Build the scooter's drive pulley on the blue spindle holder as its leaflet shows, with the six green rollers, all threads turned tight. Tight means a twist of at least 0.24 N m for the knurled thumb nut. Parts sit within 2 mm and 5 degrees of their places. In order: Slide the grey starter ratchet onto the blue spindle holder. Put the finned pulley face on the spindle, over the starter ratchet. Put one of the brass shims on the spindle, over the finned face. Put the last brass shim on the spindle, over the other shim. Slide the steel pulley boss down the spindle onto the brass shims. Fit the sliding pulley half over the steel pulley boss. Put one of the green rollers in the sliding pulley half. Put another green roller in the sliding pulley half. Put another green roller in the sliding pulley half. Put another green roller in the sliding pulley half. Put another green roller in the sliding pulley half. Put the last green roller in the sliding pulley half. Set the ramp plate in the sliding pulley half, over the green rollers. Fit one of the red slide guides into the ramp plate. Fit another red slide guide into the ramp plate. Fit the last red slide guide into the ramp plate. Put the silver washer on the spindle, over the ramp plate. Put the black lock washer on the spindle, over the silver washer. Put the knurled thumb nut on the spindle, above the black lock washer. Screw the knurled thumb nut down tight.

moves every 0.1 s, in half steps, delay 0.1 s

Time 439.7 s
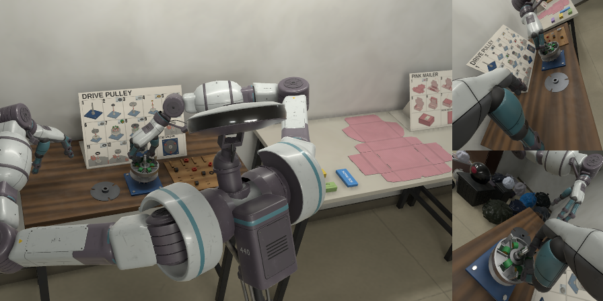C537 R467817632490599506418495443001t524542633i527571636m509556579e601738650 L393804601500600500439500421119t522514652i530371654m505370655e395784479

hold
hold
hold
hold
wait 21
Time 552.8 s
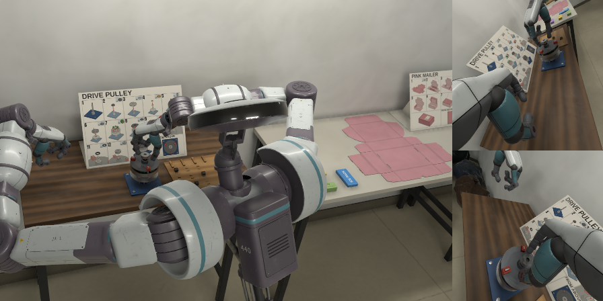C537 R472805627499600499408500538026t522526653i522590655m509554592e608740649 L393804602500600500439501421017t525468634i526416635m509445593e396784479

R529500518500496500500
R532502522500492500500
R540502516498492500500i500493499
R541500497498490500500i500492499
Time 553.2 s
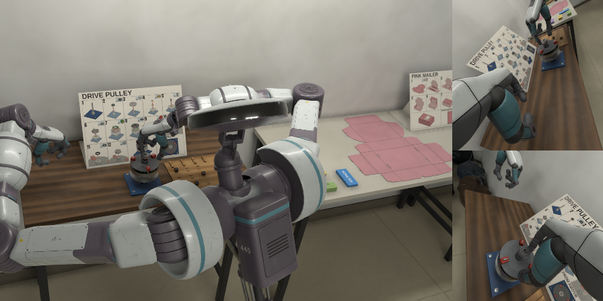C537 R478806629499600499406499535029t522526653i521596655m509554592e615741648 L393804602501600500439501421017t525468634i526416635m509445593e396784479

R536500480500490500500i501491499
R523500466500490500500i501491499
R506500456500490500500i501492499
R488500457498490500500e479496504
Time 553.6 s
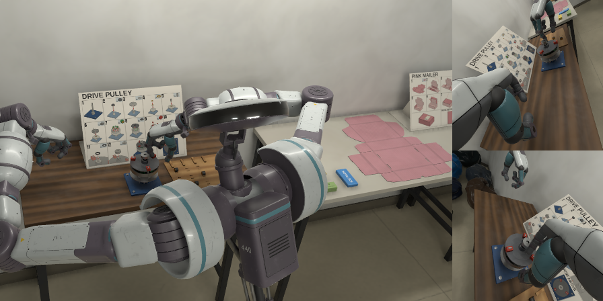C537 R485806626499600499405499530024t521526653i522586654m509554592e622741646 L393804602500600500438500421017t525468634i526416635m509445593e396784480

R472502466498490498500i500501500e464494510
R462500483500490498500i499504501e457496510
R462502499500490500500i499506501e460498509
R466500518500490502500e473496505
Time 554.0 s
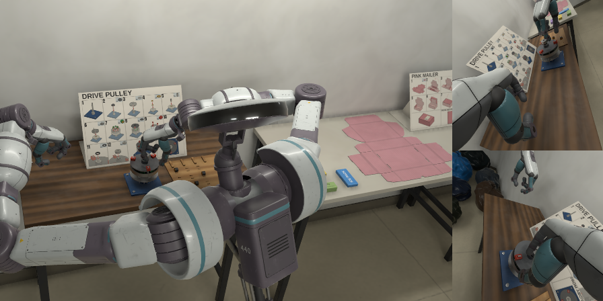C537 R479806620499600499403500523024t521526653i523585654m509554592e616741647 L393804601500600500439501421017t525468634i526416635m509445593e396784479

R476500532500492500500i499506501
R488498543500492500500i499506501
R501500549500492500500i498505500
R516502546500492502500
